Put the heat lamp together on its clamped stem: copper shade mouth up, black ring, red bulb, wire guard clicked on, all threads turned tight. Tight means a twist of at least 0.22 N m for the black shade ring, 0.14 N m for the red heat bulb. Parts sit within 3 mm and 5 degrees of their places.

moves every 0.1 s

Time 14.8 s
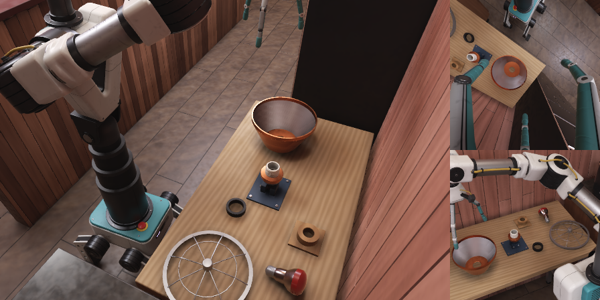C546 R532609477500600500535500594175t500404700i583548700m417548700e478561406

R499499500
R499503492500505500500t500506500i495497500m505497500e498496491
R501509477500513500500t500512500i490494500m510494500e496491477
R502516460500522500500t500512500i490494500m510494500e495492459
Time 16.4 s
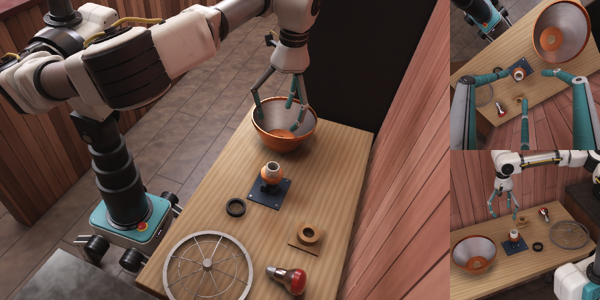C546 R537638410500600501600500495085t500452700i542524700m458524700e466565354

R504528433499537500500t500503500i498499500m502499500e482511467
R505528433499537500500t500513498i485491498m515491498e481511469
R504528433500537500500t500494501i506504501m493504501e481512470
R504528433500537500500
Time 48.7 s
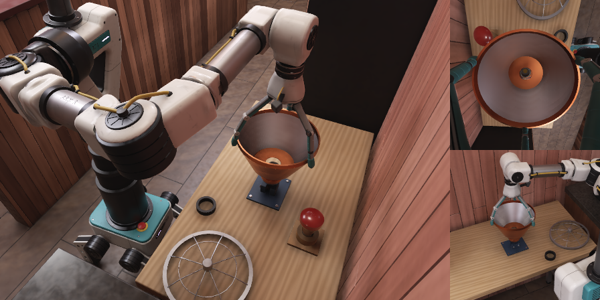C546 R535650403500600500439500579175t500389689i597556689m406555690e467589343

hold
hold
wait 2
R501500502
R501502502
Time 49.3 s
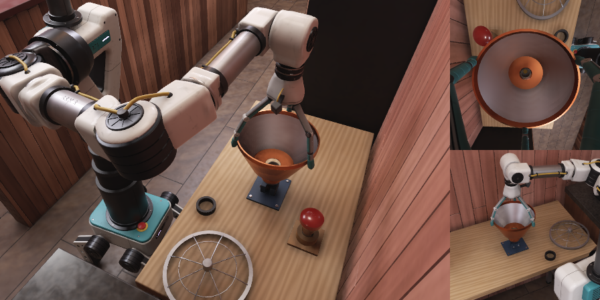C546 R535650403500600500439500579175t500389689i597556689m406555690e467590343

R501504502t501518507m523485509
R501504502
R500505502
R499505501
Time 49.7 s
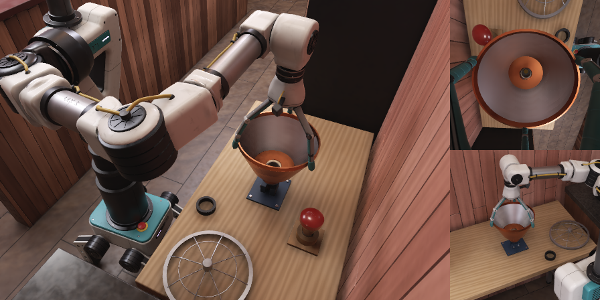C546 R535652403500600500439500579175t500389689i596556689m406555690e467591343

R499505501
R499505501
R499505501
R499506502
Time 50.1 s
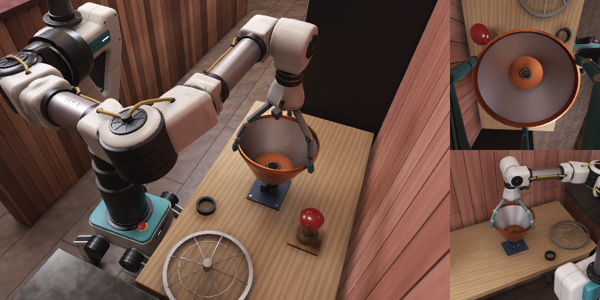C546 R535654403500600500439500579175t500389689i596556689m406555690e467592343

R499505502
R499505502
R499505501
R499505501t501518507i477484509m523484509
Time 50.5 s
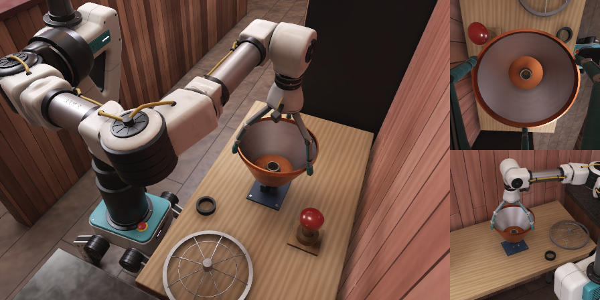C546 R535657403500600500439500579175t500389689i596556689m406555690e467593342

R499505501t501518507
R499505502t501518507
R500506502t501518507m524485509
R500506502t501519507
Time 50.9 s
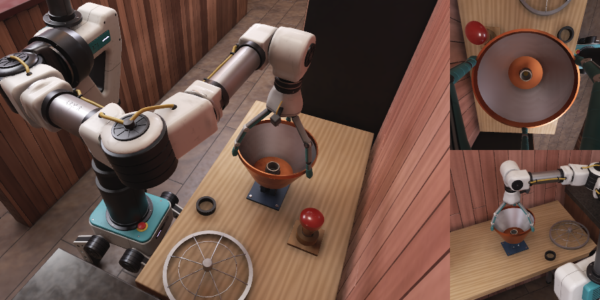C546 R535659403500600500439500579175t500389689i596555689m405554690e467594342

R500506501t501519507
R499498501t501519507m523485509
Rt502519507
Rt502519507
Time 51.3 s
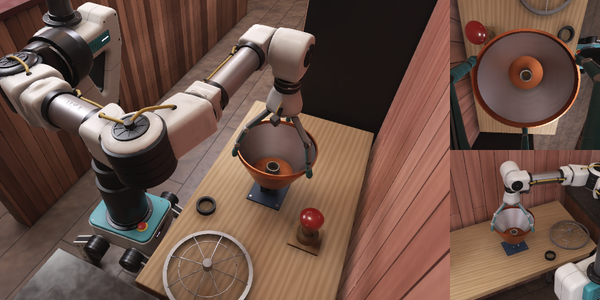C546 R535659403500600499439500579175t500389689i597555689m406554690e467595342

Rt502518507
Rt502518507
Rt502519507
R499499501t501512505i485490507m515490507
Rt500503501i497498502m503498502
R499499501500501500500t500499500i501500500m499500500
R500499501500500500500t500499499i501500499m499500499
R500495502t500498498i501501498m499501498
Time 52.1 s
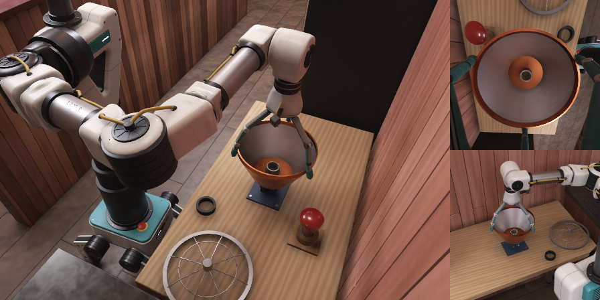C546 R535659403500600500439500579175t500386688i599556688m404556689e467595342

R500486502t500498499i502501498m499501498
R499476502t500493498i506503497m493504496
R499468502t500493498i506504497m492504496
R499466501t500495498
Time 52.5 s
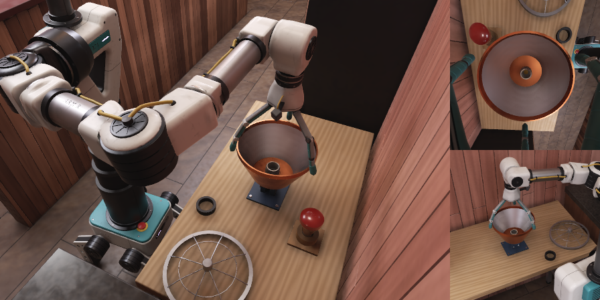C546 R535654403500600500439500579175t500380685i604559685m398559685e467592343

R499469501m497502498
R499475501t500499499
R499484501
hold
